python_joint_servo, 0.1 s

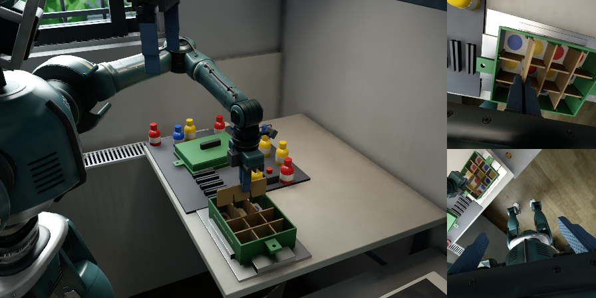R joints 158 6 -118 67 -23 107 -127, 351 -25 1410, 0 0 -100, 0 -100 0, 110. L joints 100 51 -111 102 94 -76 -99, 461 251 979, 0 0 -100, 52 -85 0, 2. Torso joints 455. Base. Camera 529 -637 1597, -12 86 -49, 99 13 -1
right.servo_j([2.763, 0.108, -2.065, 1.164, -0.399, 1.859, -2.223])
right.gripper.move(0.110)
left.servo_j([1.745, 0.894, -1.939, 1.783, 1.632, -1.323, -1.731])
left.gripper.move(0.002)
torso.move(0.455)
base.move(0.000, 0.000, 0.000)

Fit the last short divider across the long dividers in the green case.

left.servo_j([1.725, 0.894, -1.945, 1.781, 1.616, -1.305, -1.728])
left.gripper.move(0.000)
